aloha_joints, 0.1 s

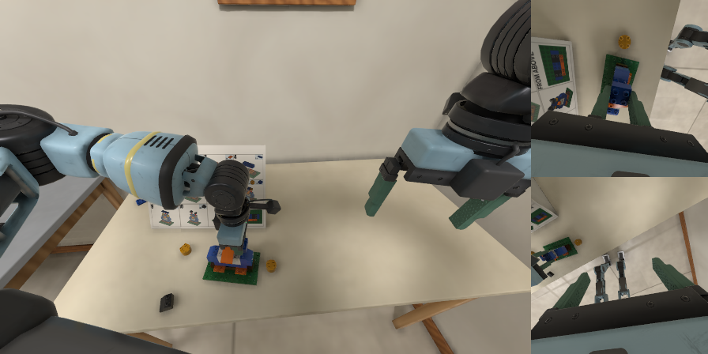R joints 122 39 -64 116 -71 114 -98, 397 -170 359, 0 0 -100, 0 -100 0, 110. L joints 127 35 -109 120 91 -74 -1, 410 125 143, 1 -1 -100, -100 -10 -1, 30. Torso joints 416. Base. Camera 192 17 571, 74 14 -65, 19 -98 0
[2.211, 0.604, -1.906, 2.098, 1.589, -1.291, -0.009, 0.28, 2.128, 0.681, -1.110, 2.029, -1.236, 1.997, -1.702, 1.00, 0.416, 0.000, 0.000, 0.000]

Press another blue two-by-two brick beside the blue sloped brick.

[2.205, 0.606, -1.910, 2.102, 1.583, -1.288, -0.005, 0.19, 2.129, 0.680, -1.110, 2.029, -1.236, 1.998, -1.701, 1.00, 0.416, 0.000, 0.000, 0.000]
